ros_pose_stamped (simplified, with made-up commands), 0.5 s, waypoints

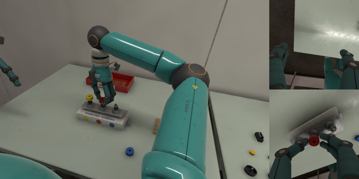R 506 -29 105, 0 1 -100, -54 -84 0, 27, tips 0 -22 146, 12 22 147, -12 22 146. L 430 318 180, 0 0 -100, 0 -100 0, 126, tips 0 75 145, 12 -74 147, -12 -74 147. Base. Camera 27 -204 482, 83 9 -55, 15 -99 6
right_pose: {position: {x: 0.5065, y: -0.0288, z: 0.1046}, orientation: {x: -0.960, y: 0.281, z: 0.002, w: 0.003}}
right_gripper: {position: 0.0269}
right_thumb: {thumb_x: 0.0000, thumb_y: -0.0224, thumb_z: 0.1458}
right_index: {index_x: 0.0115, index_y: 0.0215, index_z: 0.1469}
right_middle: {middle_x: -0.0115, middle_y: 0.0216, middle_z: 0.1463}
left_pose: {position: {x: 0.4304, y: 0.3183, z: 0.1803}, orientation: {x: 1.000, y: 0.000, z: -0.001, w: 0.000}}
left_gripper: {position: 0.1261}
left_thumb: {thumb_x: 0.0000, thumb_y: 0.0751, thumb_z: 0.1454}
left_index: {index_x: 0.0115, index_y: -0.0740, index_z: 0.1466}
left_middle: {middle_x: -0.0115, middle_y: -0.0741, middle_z: 0.1465}
base: {forward: 0.0000, left: 0.0000, turn_left: 0.000}

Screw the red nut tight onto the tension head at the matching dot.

right_pose: {position: {x: 0.5063, y: -0.0290, z: 0.1047}, orientation: {x: -0.931, y: 0.365, z: 0.001, w: 0.003}}
right_gripper: {position: 0.0056}
right_thumb: {thumb_x: 0.0000, thumb_y: -0.0131, thumb_z: 0.1433}
right_index: {index_x: 0.0115, index_y: 0.0133, index_z: 0.1451}
right_middle: {middle_x: -0.0115, middle_y: 0.0153, middle_z: 0.1456}
left_pose: {position: {x: 0.4304, y: 0.3183, z: 0.1804}, orientation: {x: 1.000, y: 0.000, z: 0.000, w: 0.000}}
